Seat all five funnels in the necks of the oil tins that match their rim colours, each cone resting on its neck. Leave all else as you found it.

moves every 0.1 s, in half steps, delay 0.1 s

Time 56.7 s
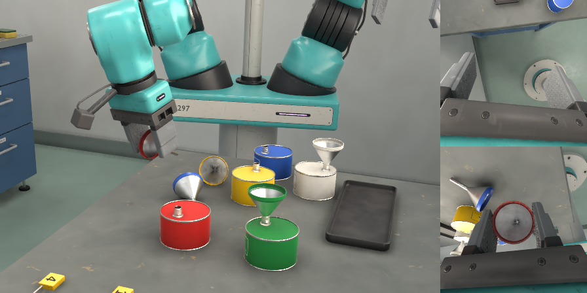C518 R476573472524597510422513561048 L583527522474588460419503558094

R529468434437474525500
R527474434442476526500
R525480445449480525500
R521486456459484523500
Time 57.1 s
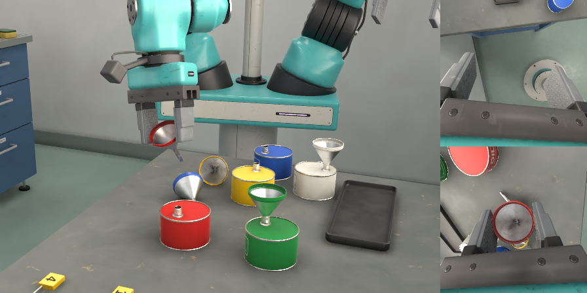C518 R482565458508595469409520536048 L583527522474588460419503558094

R516490465467486520500
R513492469472488517500
R511494472474490517500
R513498471475492519500
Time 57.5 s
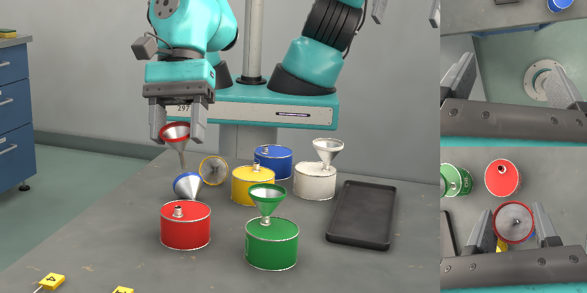C518 R486562450499584446403513521048 L583527522474588460419503558094

R514498473475492519500
R512498478480492514500
R509502482487494508500
R504504489493498505500
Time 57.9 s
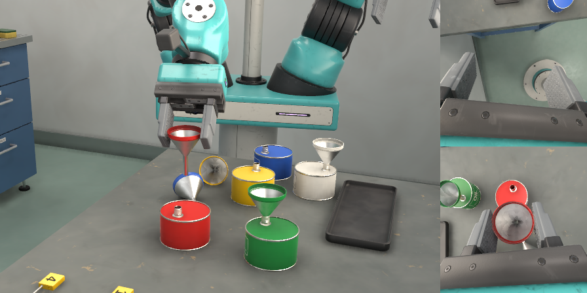C518 R489561445492573432401503514048 L583527522474588460419503558094

hold
hold
hold
R496500476
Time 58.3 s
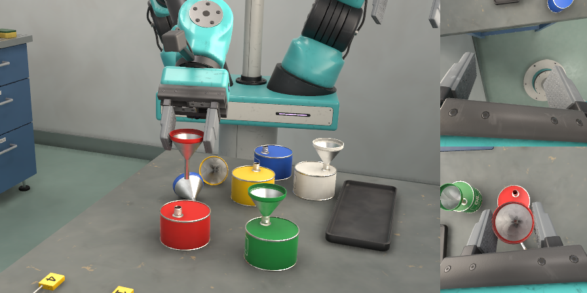C518 R489562443491571430401501513048 L583527522474588460419503558094

R494502452
R492508442
R492510442500500500500
R495512456
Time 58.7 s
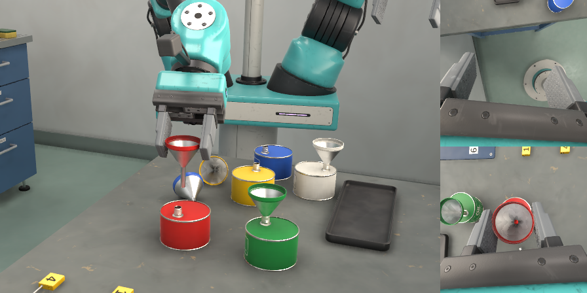C518 R488562435491571430401501513048 L583527522474588460419503558094

R498512474
R498512488
R499514496
R500514500
